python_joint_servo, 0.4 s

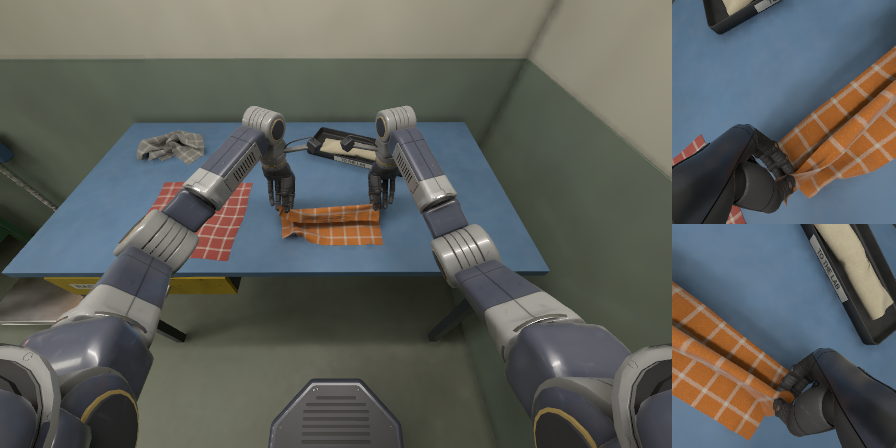R joints 1 62 -27 47 24 -102 17, 587 -112 929, -56 -2 -83, 83 3 -56, 0, tips 16 44 122, 20 58 125, 4 55 123, -12 52 122, -27 54 109. L joints 15 68 -56 52 50 -97 25, 576 135 933, -56 2 -83, -83 3 56, 0, tips 16 -43 122, 20 -57 125, 4 -57 125, -12 -53 122, -27 -55 109. Torso joints 608. Base. Head 0 52. Camera 111 0 1462, 61 0 -79, 0 -100 0
right.servo_j([0.026, 1.089, -0.479, 0.812, 0.420, -1.775, 0.291])
right.gripper.move(0.000)
right.move_thumb(0.016, 0.044, 0.122)
right.move_index(0.020, 0.058, 0.125)
right.move_middle(0.004, 0.055, 0.123)
right.move_ring(-0.012, 0.052, 0.122)
right.move_little(-0.027, 0.054, 0.109)
left.servo_j([0.261, 1.185, -0.983, 0.912, 0.878, -1.700, 0.428])
left.gripper.move(0.000)
left.move_thumb(0.016, -0.043, 0.122)
left.move_index(0.020, -0.057, 0.125)
left.move_middle(0.004, -0.057, 0.125)
left.move_ring(-0.012, -0.053, 0.122)
left.move_little(-0.027, -0.055, 0.109)
torso.move(0.608)
base.move(0.000, 0.000, 0.000)
head.move(0.000, 0.908)

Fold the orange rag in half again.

right.servo_j([0.004, 1.112, -0.466, 0.711, 0.447, -1.834, 0.273])
right.move_thumb(0.017, 0.052, 0.118)
right.move_index(0.020, 0.049, 0.122)
right.move_middle(0.004, 0.054, 0.123)
right.move_ring(-0.013, 0.052, 0.122)
left.servo_j([0.227, 1.182, -0.975, 0.832, 0.915, -1.773, 0.404])
left.move_thumb(0.016, -0.053, 0.118)
left.move_index(0.020, -0.050, 0.122)
left.move_middle(0.004, -0.054, 0.123)
